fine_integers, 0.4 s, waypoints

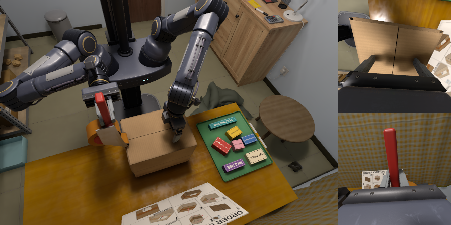R 534 -150 434, 100 1 0, 1 -100 2, 22. L 529 69 236, 0 -9 -100, 100 1 0, 109. Base. Camera 838 -96 918, -47 23 -85, 34 94 7
53446,-14955,43359,22147,303,22154,2180,52911,6930,23642,21657,21848,-946,10918,0,0,0

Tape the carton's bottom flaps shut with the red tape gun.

53388,-15058,43357,22122,336,22154,15,52790,7016,23000,21669,21829,-929,11000,5,-6,0
